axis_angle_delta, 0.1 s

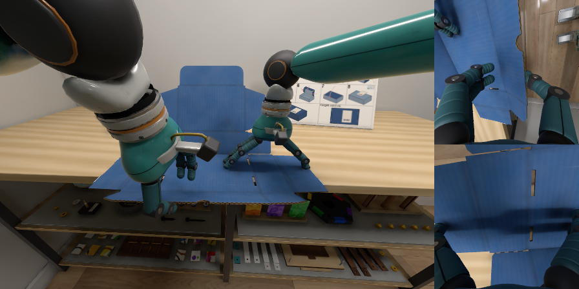R 502 -129 -3, -10 1 -100, 6 100 1, 126, tips 0 -102 125, 12 102 129, -12 104 127. L 389 69 48, 30 -8 -95, -92 24 -31, 47, tips 0 36 146, 12 -29 147, -12 -29 147. Base. Head 0 30. Camera 198 0 247, 87 0 -50, 0 -100 0

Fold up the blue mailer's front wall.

right position: -0.2 -0.1 -0.8; rotation: -0.91 0.22 0.35 2.1; thumb: 0.0 0.1 0.0; index: 0.0 0.1 0.0; middle: 0.0 -0.3 0.3
left position: 2.5 -0.3 1.7; rotation: 0.23 0.97 0.00 8.7; gripper: 3.1; thumb: 0.0 -0.9 -0.2; index: 0.0 0.0 0.0; middle: 0.0 0.0 0.0
base: 0.0 0.0 0.0
